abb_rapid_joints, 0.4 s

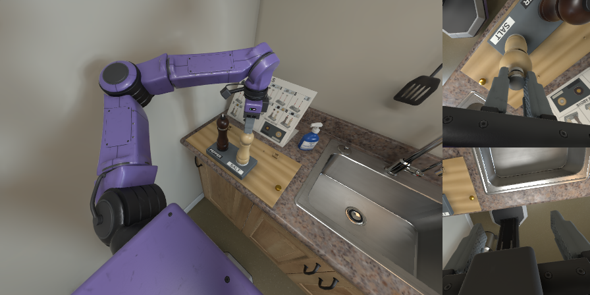R joints 142 0 18 26 58 -159 79, 552 -199 487, 0 0 -100, 0 -100 0, 94. L joints 132 52 64 102 77 115 128, 481 245 253, 0 1 -100, 86 51 0, 24. Torso joints 804. Base. Head 41 49. Camera 109 52 604, 50 43 -75, 66 -75 0
T_ROB_R: MoveAbsJ [142.4,-0.1,17.6,26.2,58.0,-159.3,78.6], vmax, fine, tool0;
T_ROB_R: g_MoveTo 94.0;
T_ROB_L: MoveAbsJ [132.0,52.3,63.9,102.2,77.3,114.8,127.5], vmax, fine, tool0;
T_ROB_L: g_MoveTo 23.7;
Set_torso [804.3];
Set_base [0.0,0.0,0.0];
Set_head [41.0,48.7];

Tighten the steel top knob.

T_ROB_L: MoveAbsJ [134.4,51.8,61.0,102.4,79.6,112.6,67.7], vmax, fine, tool0;
T_ROB_L: g_MoveTo 0.0;
